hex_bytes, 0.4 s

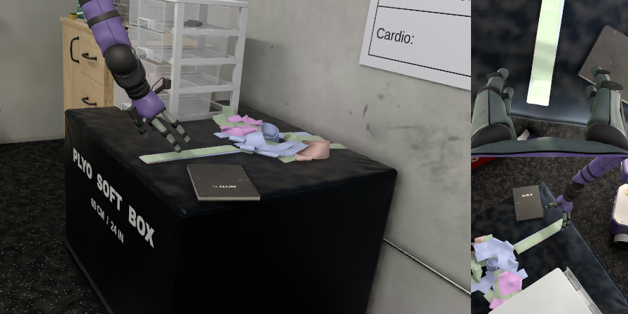R -151 399 1255, 41 84 35, 70 -5 -72, 126, tips 18 -74 146, 18 74 147, -18 74 146, -18 -74 146. Camera 1068, 3 33 94, 100 -10 0

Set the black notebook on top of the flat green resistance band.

8929EE7C79056994E9000800800800800800800800800800800800800
